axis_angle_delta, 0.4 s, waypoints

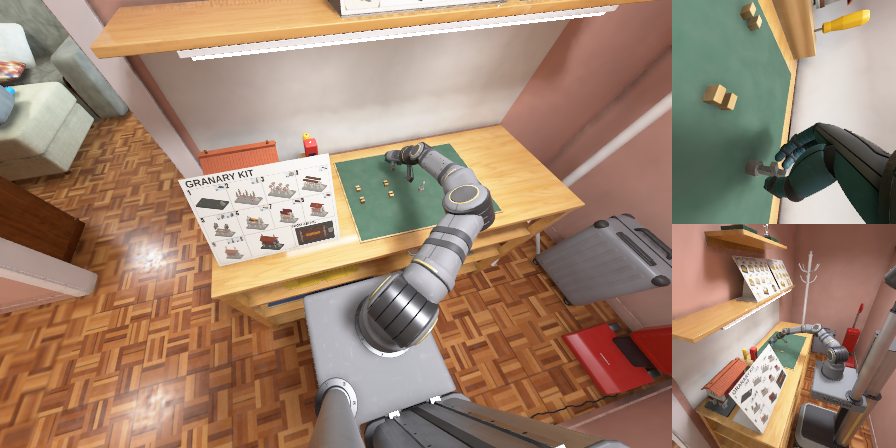R 641 -284 56, 41 -43 -81, 72 70 0, 22, tips 13 22 105, 18 57 106, 3 56 105. Base. Head -15 58. Camera 7 140 717, 51 -14 -85, -26 -97 0

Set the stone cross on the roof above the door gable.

position: 0.0 0.0 0.0; gripper: 0.6; thumb: 0.0 0.8 0.0; index: 0.0 -1.1 0.0; middle: 0.0 -0.9 0.0
base: 0.0 0.0 0.0
